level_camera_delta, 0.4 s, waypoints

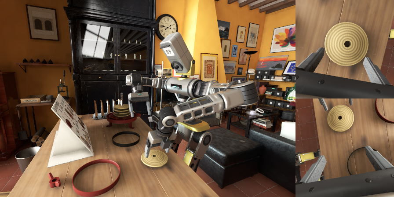R -34 239 748, 17 92 -36, -91 0 -42, 94. L 50 361 564, -15 93 34, 92 0 39, 94. Base. Camera 425, 0 20 98, 100 -2 0

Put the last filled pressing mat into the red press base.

R531591446503506502500 L519508458498503499500
